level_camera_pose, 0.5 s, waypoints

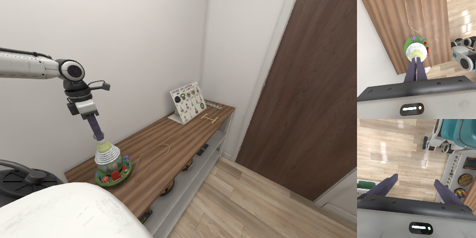R 378 213 -112, 0 100 0, -77 0 64, 128. L -333 324 387, 1 100 0, 68 0 -73, 5. Base. Head 40 32. Camera 589, 0 53 85, 100 0 0
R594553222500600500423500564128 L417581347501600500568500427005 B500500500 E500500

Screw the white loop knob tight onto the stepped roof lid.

L417584347500600500562500422000
